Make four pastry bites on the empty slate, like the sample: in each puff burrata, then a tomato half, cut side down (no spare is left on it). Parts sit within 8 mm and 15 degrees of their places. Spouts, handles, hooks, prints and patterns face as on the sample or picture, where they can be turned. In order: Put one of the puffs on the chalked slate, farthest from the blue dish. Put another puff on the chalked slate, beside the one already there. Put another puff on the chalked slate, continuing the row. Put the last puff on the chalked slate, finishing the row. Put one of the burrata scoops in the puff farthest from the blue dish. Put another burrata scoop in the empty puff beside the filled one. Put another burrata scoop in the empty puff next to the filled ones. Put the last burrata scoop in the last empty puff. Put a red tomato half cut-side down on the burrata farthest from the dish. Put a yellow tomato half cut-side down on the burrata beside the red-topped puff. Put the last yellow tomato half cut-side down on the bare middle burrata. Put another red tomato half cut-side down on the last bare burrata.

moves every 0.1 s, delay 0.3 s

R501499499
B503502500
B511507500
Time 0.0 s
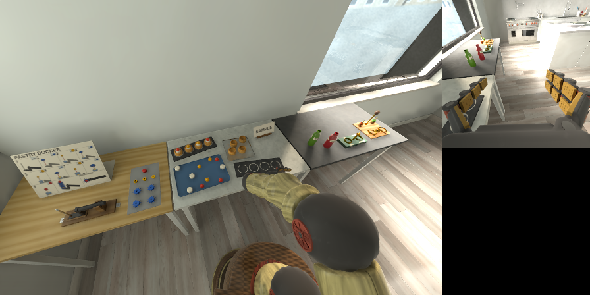C550 R598670343592534520522499402132e547565266

B518512500
B519514500
B514510500
hold
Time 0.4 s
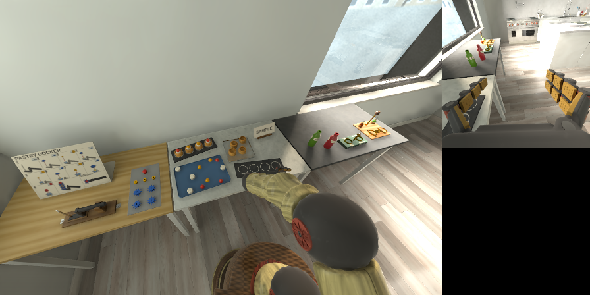C550 R597670344592534520522500402132e546565267

hold
hold
hold
hold
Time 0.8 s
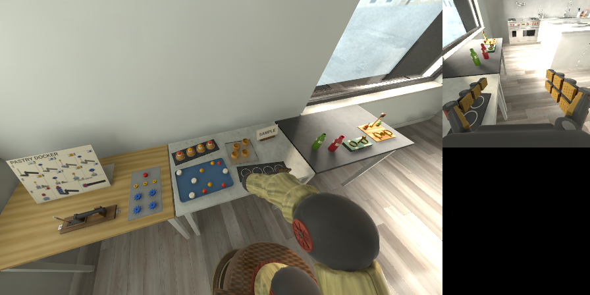C550 R598671342592534520522499402132e548564263

hold
R500499500
hold
hold
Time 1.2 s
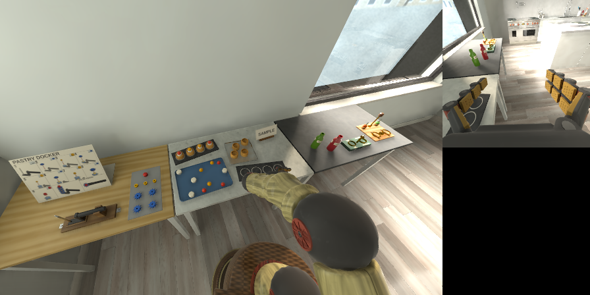C550 R597671343592534520522499402132e547565266

hold
R500497502501501501460
R499496507503502503460
R497493513506504505460
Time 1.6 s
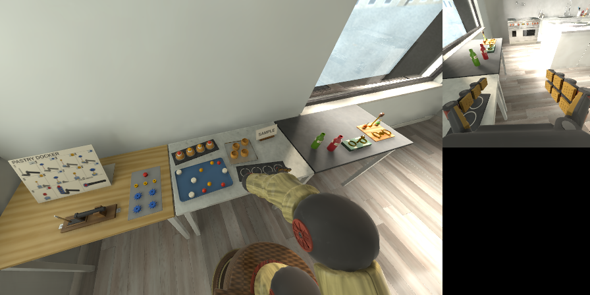C550 R597670343592534520522499402132e547565266

R496490517508506508500
R494488522511507510500
R492488525512508511460
R491488526512509511460
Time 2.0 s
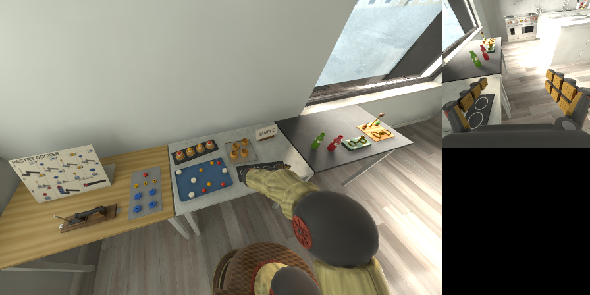C550 R596669347591538518517506402130e547564267

R491489526512509511460
R490490526513509511465
R489490526513509511500
R488490526513509512500
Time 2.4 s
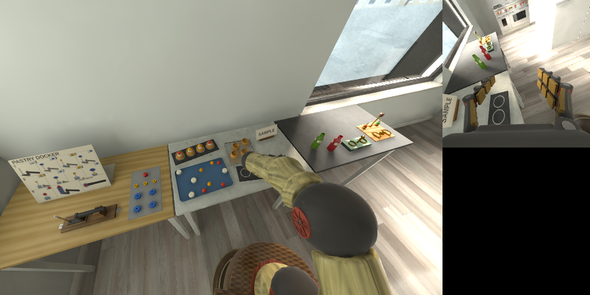C550 R592664358586549514502525403098e547562269

R487491526512509512500
R487492525512510511500
R486493525512510511500
R485493525512510511500
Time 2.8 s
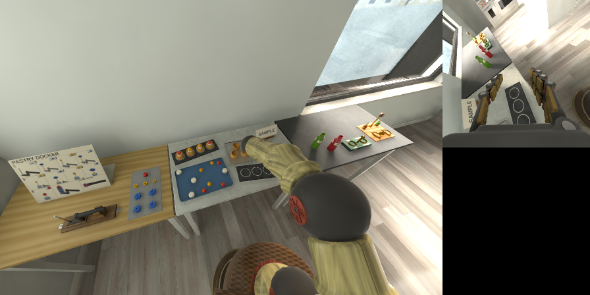C550 R587661370578561513483541410067e547562273

R485493525512510511500
R484494524512510511500
R483494524512510511500
R482494524512510511500
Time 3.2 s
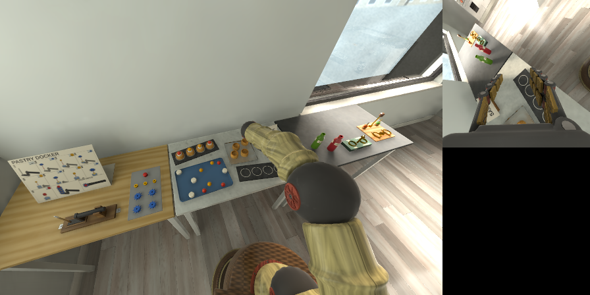C550 R580658381569571513462551423067e546562279

R482495524511510512500
R481496523511510512500
R481496523511510512500
R480496523511510511500
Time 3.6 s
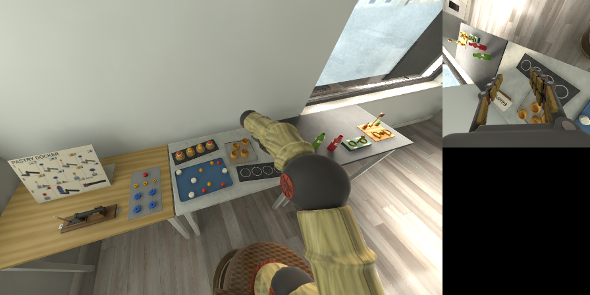C550 R572657392559579515442555439067e545562284

R479496522511511512500
R478497522511511512500
R477496522510511512500
R477497521510511512500
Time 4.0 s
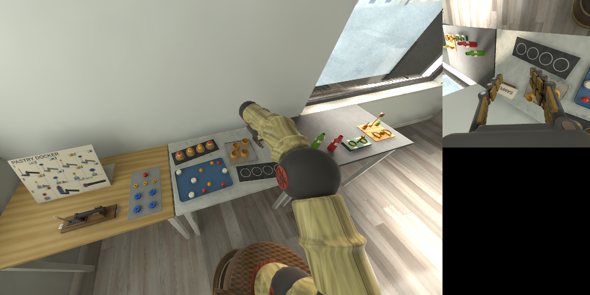C550 R563656402548586520425551458067e545563289

R476498521510511512500
R475498521510510513500
R475497520510510513500
R474498519509511513500
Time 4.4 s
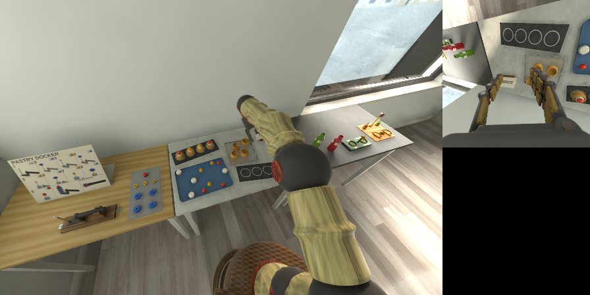C550 R553655412536590525411541479067e544565293

R473498519509511513500
R472498519509511513500
R473497518509511513500
R475497515508510512500
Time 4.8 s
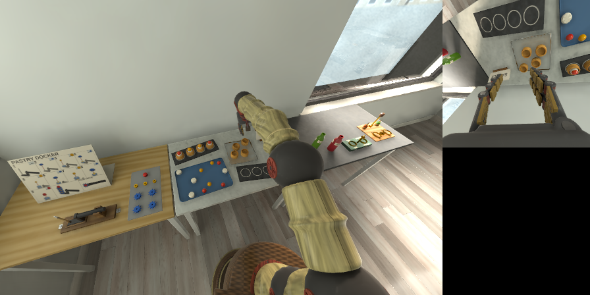C550 R541655421524592532403525500067e542567297

R479498512507508510500
R485498508505505508500
R491498504503503505500
R496498501
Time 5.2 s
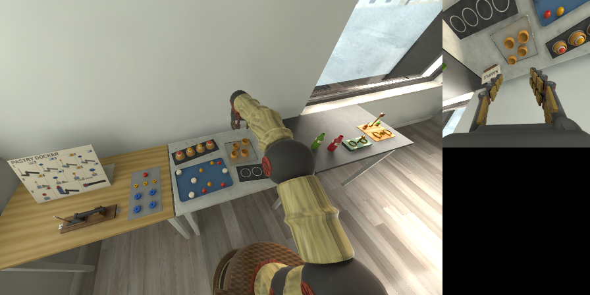C550 R530655428513591540402507517067e541569299

hold
hold
R502498499
hold
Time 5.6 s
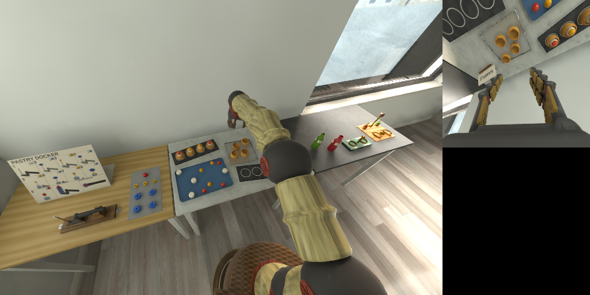C550 R526655431510590543402500521067e540570300

R501501498
R501505498e500521503
R501510498e500527503
R501516498e500526505
R501518499e499524505
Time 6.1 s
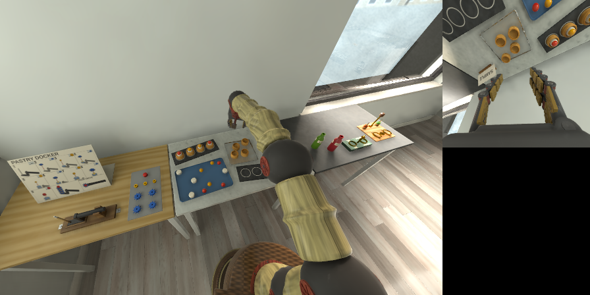C550 R526655431510590543402500521067e540570300

R501524498e499527506
R501527499e499528506
R501524499e499527506
R501521498e499526505
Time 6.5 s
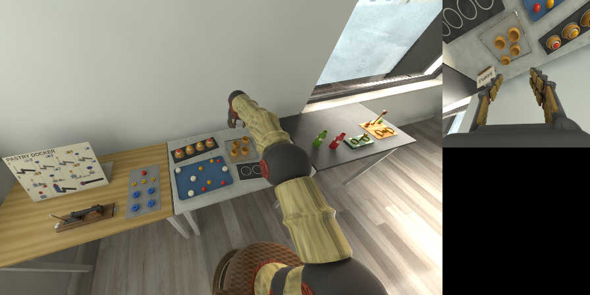C550 R526655431510590543402500521067e540572300

R501518498e499525505
R501519499e499525505
R501520499e499525506
R501519499e499524505
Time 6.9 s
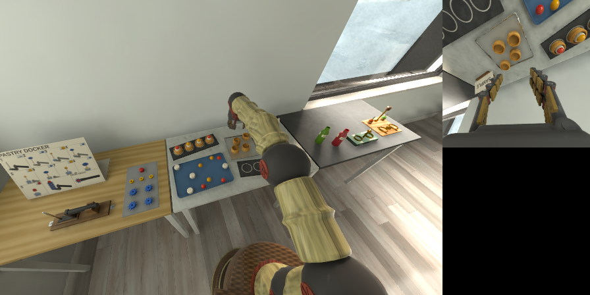C550 R526657431510590543402500521067e540573300

R501519499e499523505
R501516498e499522505
R501517498e499522505
R501517498e499522505
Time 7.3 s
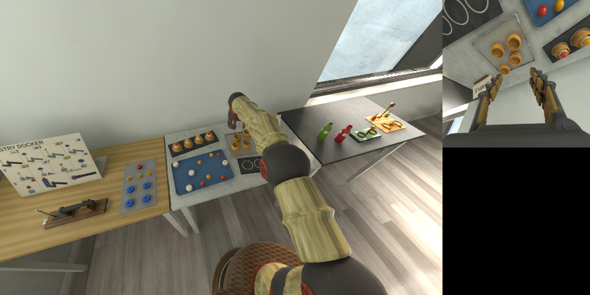C550 R526657431510590543402500521067e540573300

R501517499e499522505
R501516499e499521505
R501515498e499520505
R501515498e499520505
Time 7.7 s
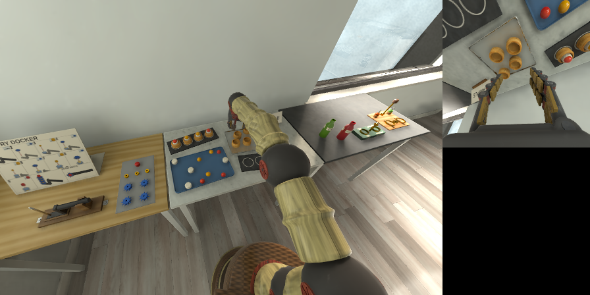C550 R526657431510590543402500521067e540573300

R501514499e499520505
R501515499e499520505
R501514499e499519505
R501514498e500519504
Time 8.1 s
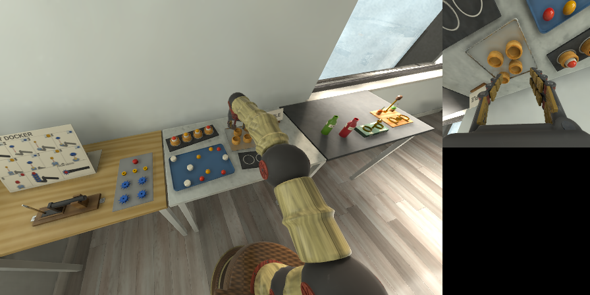C550 R526657431510590543402500521067e540573300

R501514498e499519505
R501514498e500519504
R501512499e500519504
R501510499e500518504
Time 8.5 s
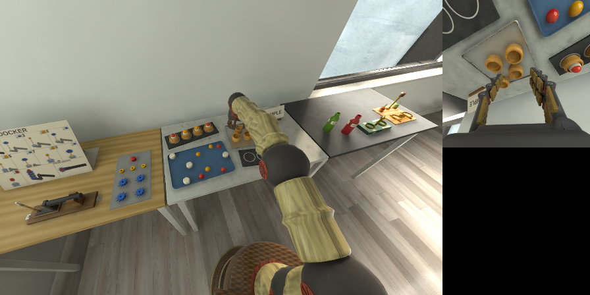C550 R526657431510590543402500521067e540574300

R501505499e500513504
Re500507504
hold
hold
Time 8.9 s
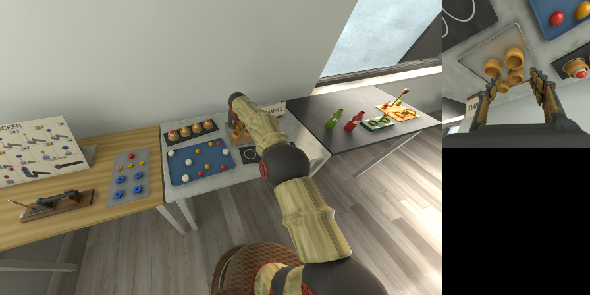C550 R526656431510590543402500521067e540574300

hold
R501503498500501501500
R502507497500502501500
R503515496500504500500
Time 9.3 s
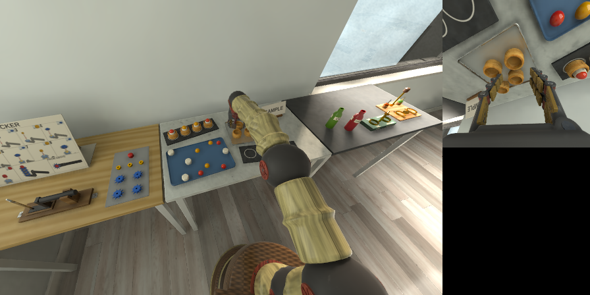C550 R526655431510590543402500521067e540573300

R503521495500506500500
R503525496500506500500
R502522498500504500500
R501516498
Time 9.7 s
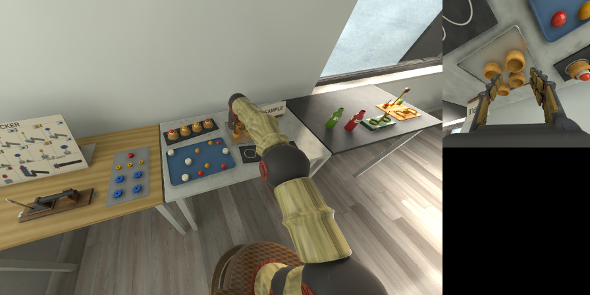C550 R526659431510590543403500524067e540574300

R501509498
hold
hold
R501498499500500500485
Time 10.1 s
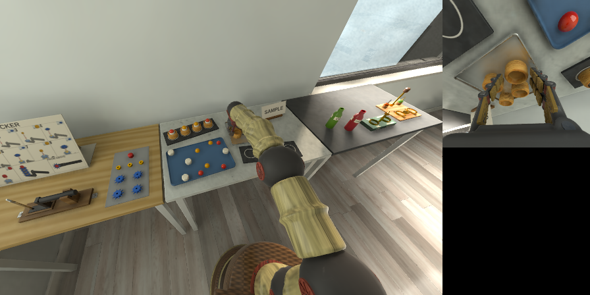C550 R527669430513590541405500530067e539578302

hold
hold
hold
hold
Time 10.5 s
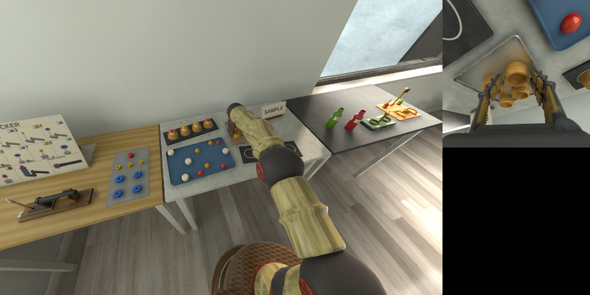C550 R527670430513590542405500530067e539578302

hold
hold
R501499499
hold
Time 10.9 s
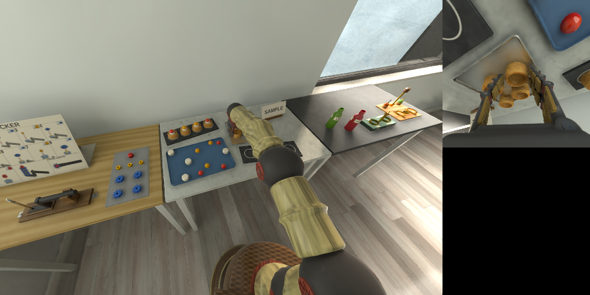C550 R527670430513590541405500530058e539578302

hold
R501494499
R501488499
R505476498
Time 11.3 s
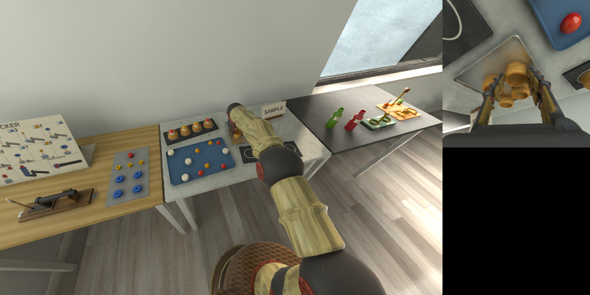C550 R527670430513590541405500530055e539578302

R511469495
R524470490
R537477485
R546486483e517492486
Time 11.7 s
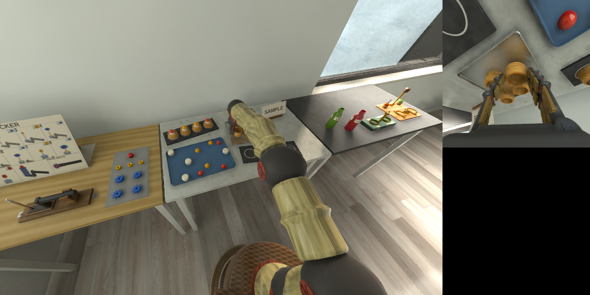C550 R528664429513590542405500530055e539576301

R548493482500501500500e517495487
R549498481e516496488
R548497482e516495489
R549499481e515496491
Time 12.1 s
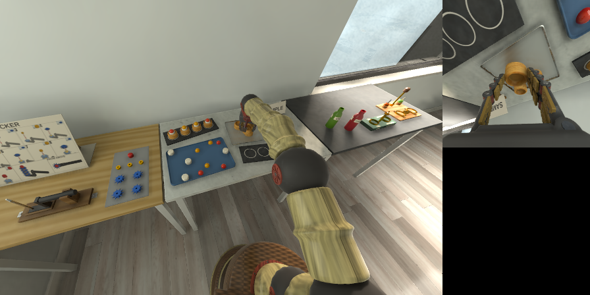C550 R544655424513590542405499530055e545569294

R549498482500501500500e515497492
R549498481e514498492
R549498481e514498493
R549499481499501499500e514499495
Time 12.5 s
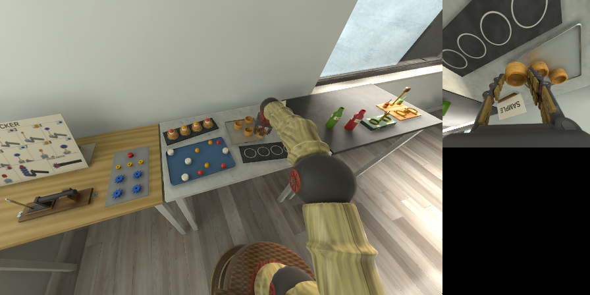C550 R564655417513590542405499530055e552566287

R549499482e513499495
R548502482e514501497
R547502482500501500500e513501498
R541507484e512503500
